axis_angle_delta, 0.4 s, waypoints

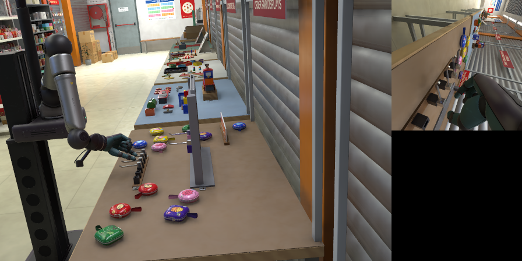R 425 -268 79, 84 0 -55, 0 100 -1, 17, tips 15 24 124, 15 69 125, 6 44 74, -10 40 66, -21 40 59. Base. Camera 702 -1714 617, -1 95 -30, 100 -1 -9

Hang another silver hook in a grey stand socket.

position: 1.0 0.0 -2.4; gripper: 1.7; thumb: 0.0 0.0 0.0; index: 0.0 0.0 0.0; middle: 0.0 0.0 0.0; ring: 0.0 0.0 -0.1; little: 0.0 0.0 0.0
base: 0.0 0.0 0.0
